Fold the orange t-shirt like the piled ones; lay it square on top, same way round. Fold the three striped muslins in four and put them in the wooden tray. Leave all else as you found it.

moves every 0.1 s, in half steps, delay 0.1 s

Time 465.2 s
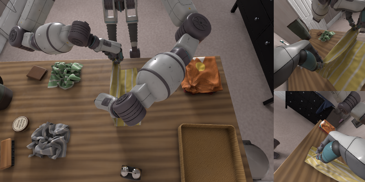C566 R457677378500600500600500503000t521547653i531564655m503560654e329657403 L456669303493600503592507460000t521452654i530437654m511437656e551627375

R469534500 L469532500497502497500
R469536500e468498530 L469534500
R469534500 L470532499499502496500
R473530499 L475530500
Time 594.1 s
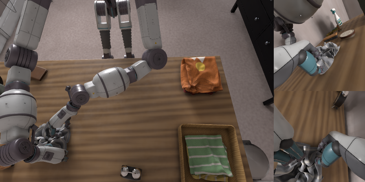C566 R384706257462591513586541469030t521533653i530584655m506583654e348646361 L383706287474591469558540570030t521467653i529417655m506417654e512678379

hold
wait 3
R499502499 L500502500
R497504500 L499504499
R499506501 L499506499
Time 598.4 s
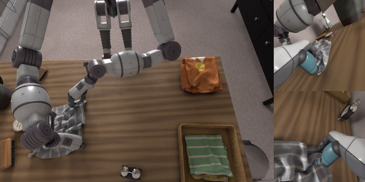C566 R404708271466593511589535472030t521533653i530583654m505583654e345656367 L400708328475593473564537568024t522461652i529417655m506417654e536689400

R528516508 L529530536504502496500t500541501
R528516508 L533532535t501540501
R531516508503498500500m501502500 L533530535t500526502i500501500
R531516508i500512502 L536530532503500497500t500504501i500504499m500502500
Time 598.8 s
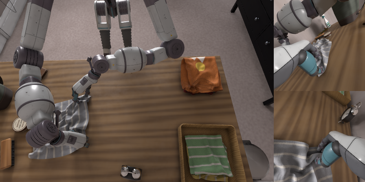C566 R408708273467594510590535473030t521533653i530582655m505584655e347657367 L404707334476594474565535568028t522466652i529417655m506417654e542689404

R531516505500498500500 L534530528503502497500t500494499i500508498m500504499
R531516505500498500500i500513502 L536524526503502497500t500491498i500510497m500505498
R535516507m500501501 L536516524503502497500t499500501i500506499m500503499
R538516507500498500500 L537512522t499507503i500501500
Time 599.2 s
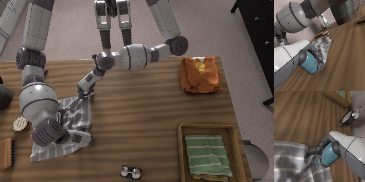C566 R414708274468594509590534474030t521533653i530581655m506584654e349658367 L411710341477594476566533568008t524451648i529425653m506420653e548688409

R540516505500498500500i501514502 L537512519503502497500t498511504i500498501m500500501
R538518507 L538516521t498512504i500498501m500501501
R540518505500498500500i501514502 L540518519503502497500t498513504i500498501
R543518505 L543518519t498514505
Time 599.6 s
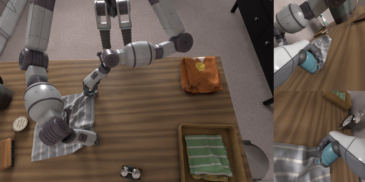C566 R421708275469595509591533474030t521533653i530582655m506584655e353659366 L417710345478595477567532567004t524448648i529426653m506421654e555686413

R544518504500498500500i501515502m499501501 L545518516504502496500
R544520504 L547518515
R545520502500496500500 L547520512
R545520502i500516502 L545520511503502497500i500500501
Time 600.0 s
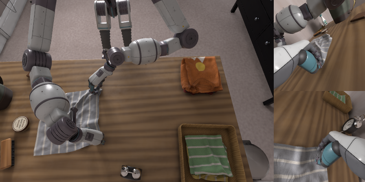C566 R430708276470595508592531475029t521533653i530582654m506583655e358660365 L425711349479595478568530567001t525445647i529424654m506422654e563682417

R544520501 L547520506504502496500
R544520501501498501500i500517502 L548518505
R542520499501498499500i501517502m500503500 L548518502m500501500
R542520499 L550520501503502497500
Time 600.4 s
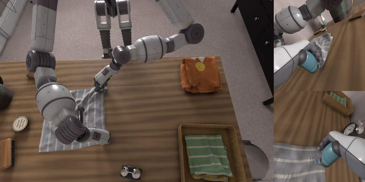C566 R437708276470595507592531477029t521533653i530582654m505582655e363660363 L432711351479596479569529566000t526444647i529424655m506422654e570677421

R545520499 L548518499
R545520499 L551518499
R545520499500498500500 L551518499504500496500i500501500
R545520499m501502501 L551518499
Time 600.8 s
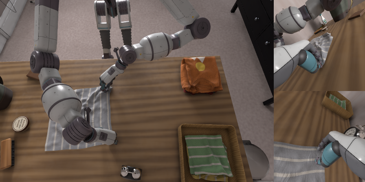C566 R446708276472596508593529477030t521533653i530583654m505584654e369660362 L441711352479596480570529566000t526444647i529424655m506423654e578671425

R547520498i500516503 L549518498
R547520498500498503500 L549518498503502497500
R547520498m500501501 L551518499
R547522498500498500500 L552518498
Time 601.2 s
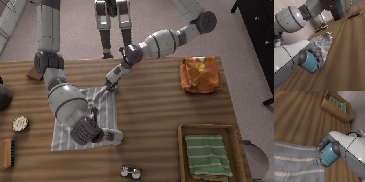C566 R454708276473596507593528478030t521533653i530583654m506584654e376659361 L449711353480596481570527566000t526445647i529425655m506423654e584665428

R547520498500498500500i501517502 L552518498503500497500
R545520499 L551518496503502497500
R547520498 L551518496
R547520498499498501500m499501500 L551516496503502497500
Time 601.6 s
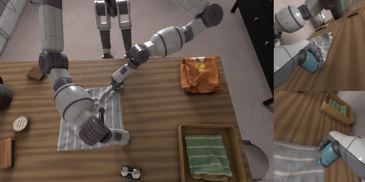C566 R463708276474596507594527480030t521533653i530584655m506584655e383658360 L459711353481596482571526565000t526445648i529425655m506423654e590657432

R547520501 L551516496
R545520499500498500500 L551518496501500496500
R545520499 L551518496501500496500t495516505m500501500
R545520499500498500500 L551516496503502497500
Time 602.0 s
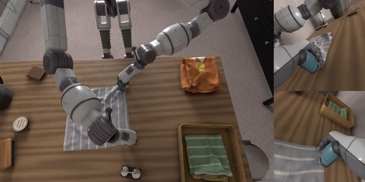C566 R472708276474596506594526480031t521533653i530584655m505584655e390656359 L467711353481597483572525564001t526445648i529425655m506423654e596650435

R548518499 L551516496503502497500
R547518498i500515502m501500500 L551516496
R548518499499498501500 L551516496503500497500
R545518499m500499500 L552516498503500497500
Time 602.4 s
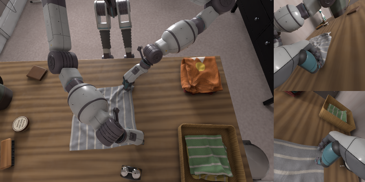C566 R481708275475597506595525481031t521533653i530584655m506584655e397654359 L476711353482597484573524564001t526446648i529425655m506424654e600642439

R545518499500498500500 L551516496503502497500
R544518498 L549516498
R542518499i501513502 L548516496503502497500
R538518498499498501500 L544516498
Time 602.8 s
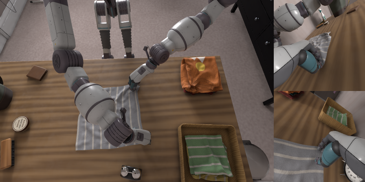C566 R489709275477597506595524483031t521533653i530585655m506583655e405652359 L484711353482597485574523563001t525446648i529425655m506424654e603634442

R531518500 L537514497
R523516500 L528514497t496515505
R514516500i500512502
L510514498
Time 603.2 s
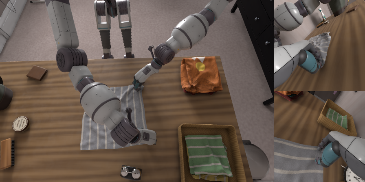C566 R495708275477597505596524483031t521533653i530585655m506583655e411650359 L490711353483597486575522563001t525447648i529425655m506424654e605629444

Ri500511502
hold
Ri500510502
R501514499 L506510497
R501508499e494498497 L506502497
R501496499i500510501e489488492 L506490497i500501500
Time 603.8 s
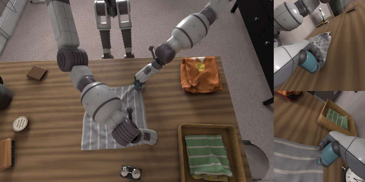C566 R496708275477597505596524483031t521533653i530585655m506583655e411649359 L491711353483598486575522563002t525447649i529425655m506424654e605629444

R500484497e483480489 L504478499
R501476499i500505500e483474486 L501470499
R501476501i500495499e487476487 L500470500t499504501i500495500m500497501
R499484501i500491499e490484493 L499480501t500506501i500491500m500493501
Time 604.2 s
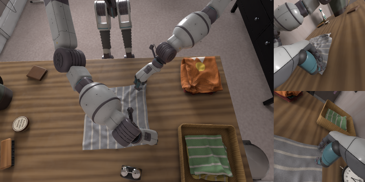C566 R496706275476597505595524483035t521533653i530594656m506583655e409646356 L492707353483598486575522563015t522460653i529426655m506424654e606627445

Ri500492499 Lt500506500m500493500
Ri500495499 L500500500
hold
hold
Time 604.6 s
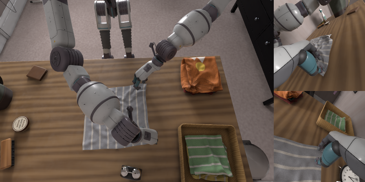C566 R496703275476597504595525483031t521533653i530584655m506583655e407644355 L492704353484598486575521563029t521466653i529418655m506417654e607625445

R493496499500498497500t500498500i500502500m500502500 L493496499501504499500t500501500i500499500m500499500
R484492496t500494500i500505500m500506500e476494493 L486492495501510496500t500505500i500495500m500496500
R470488491500496494500t500491500i500509500m500509500e459488488 L477488492503516494500t500508500i500492500m500492500
R464484488500492492500t500490500i500510500m500510500e450482485 L470484491504520493500t500510500i500490500m500490500
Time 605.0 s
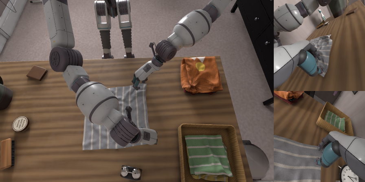C566 R495702275477597504596524484035t521530653i530586655m506586655e405644355 L491703353484598487577521561033t521468653i529416655m506415654e606626443

R456480485500492489500t500489500i500511500m500510500e443484487 L465480491506524494500t500511500i500490500m500490500
R453478485500490489500t500489500i500510500m500511500e448490491 L460478489506526494500t500511500i500489500m500490500
R450480485500490489500t500489500i500511500m500511500e450498496 L459478488504526493500t500511500i500489500m500489500
R449484484500490489500t500489500i500511500m500511500 L456478488506526491500t500511500i500489500m500489500
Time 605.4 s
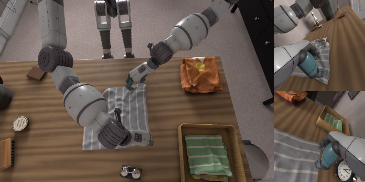C566 R487698272483598502598517489062t521517653i530599655m506599655e395641352 L484699351487599492586515548059t521482653i530402655m506402654e603630435

R447488482500492489500 L452482487506528491500t500509500i500491500m500491500
R446492484500492492500 L446488487506528491500
R445500485500492492500 L442496488503526491500
R445504488500490492500 L439502488503524491500
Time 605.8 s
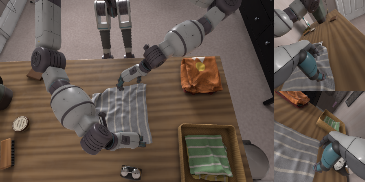C566 R478696269489599501599511495082t521507653i530610655m505610655e386642352 L476696349491600496594510534081t521492653i530391655m506391654e597636422

R445508488501492490500 L438508490503522491500e452528426
R447508488500492492500 L438510490501522493500
R449512489501492493500 L443510490501520493500
R456510491500494494500 L449510492501518496500
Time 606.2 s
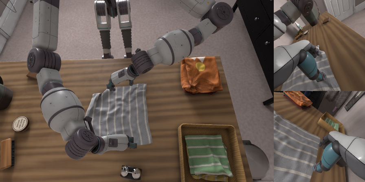C566 R466697266496600500600504501083t521506653i530610655m505610655e379645354 L463697347497600499599503516083t521494653i530390655m506390654e587642407

R465508493501496496500 L460508495501514496500
R474506495500496497500 L472506498500510497500
R489502497 L486502497
hold
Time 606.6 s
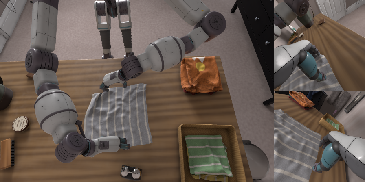C566 R459698265500600500600500505083t521506653i530610655m505610655e375646354 L454698346500600500600500506083t521494653i530390655m506390654e579645399

R501500501 L500502500
hold
hold
hold
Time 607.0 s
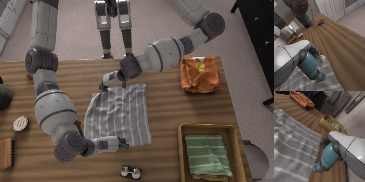C566 R459698265500600500600500506083t521506653i530610655m505610655e375646354 L454698345500600500600500505083t521494653i530390655m506390654e579646398

R501506501t500501500i500499500m500498500 L499504501t500499500i500501500m500502500
R503512503i500498500 L500510503500498500500t501498500i500499500m500501500
R504520507 L499518504500496500500t501493500i500503500m500502500
R504524507500498500500 L500524506500494500500t500499500i500502500m500501500
R506528508e501506504 L499530507500494500500
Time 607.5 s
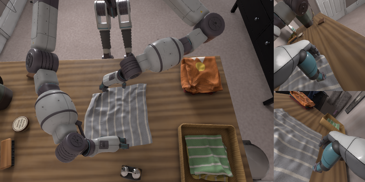C566 R459700265500600500600500506081t521507653i530608655m506608655e375647355 L454700346500600500600500506080t521491653i530390655m506391654e579647399

R506532508 L499532507500494500500
R504532507 L499530504500496500500
R503532506 L499528504t500501500
R501522504 L500522503
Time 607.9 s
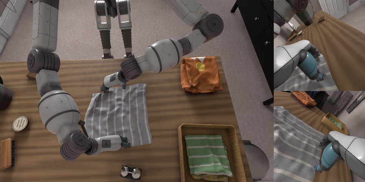C566 R460706267500600500600500506081t521507653i530608655m506608655e376649356 L453706347500600500599500510079t521491653i530392655m506392654e579649401

R500514503 L501516501
R500508500 L500508500
hold
R500502500
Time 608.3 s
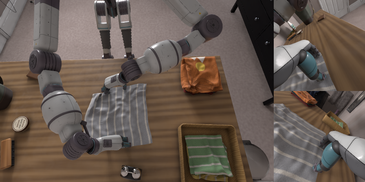C566 R460710267500600500600500506081t521507653i530608655m506608655e377650356 L453710347500600500599500510080t521492653i530392655m506392654e578650401

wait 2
L501502499
R500504500m501501500 L501504499
R500506500
R500506500 L500506500i501500499
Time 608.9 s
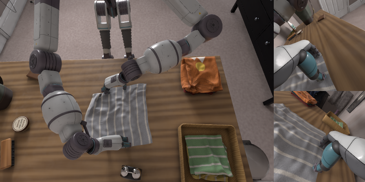C566 R460710267500600500600500506081t521507653i530608655m506608655e377650356 L453710347500600500599500510080t521492653i530392655m506392654e578650402

R500508500
R500508500501498501500 Lm501499501
hold
L501506499i500500501
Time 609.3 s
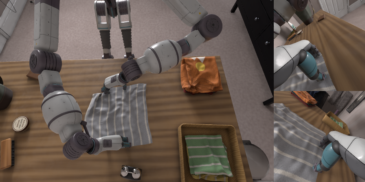C566 R460710267501600499600499506081t521507653i530608655m506608654e377651357 L453710347500600500599500510080t521492653i530392654m506392654e579651402

Li499500501
Rm500501501 Lm500499501
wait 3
R499508499501500501500m500502501 L500508500501500499500
R497508500501500499500
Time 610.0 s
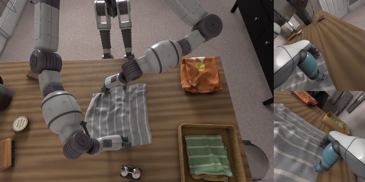C566 R460710267501600500600499507080t521507653i530608655m506608654e377651356 L453710347499600499599501511080t521492653i530392655m506392655e579651402

L501506501501500501500
Lm499498500
Rt501500500 L500506500501500499500
hold
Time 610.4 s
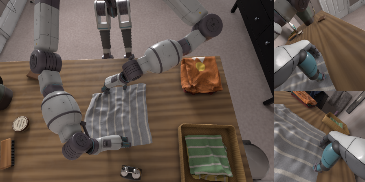C566 R460710267502600500600498507080t521508653i530608655m506608655e377651357 L453710347498600499599502511080t521492653i530392655m506392655e579651403

hold
R500508500t501501500m500501500 L501506499i500499500
Rt501504500i500497500m500496500 Lt501496500i500503500m500504500
R500508500501500499500t501506500i500496500m500495500 Lt501495500i500504500m500505500
R501508499i500496500 L503506500
R503508500t500506500i500495500m500495500 L506506500t500495500i500504500m500505500
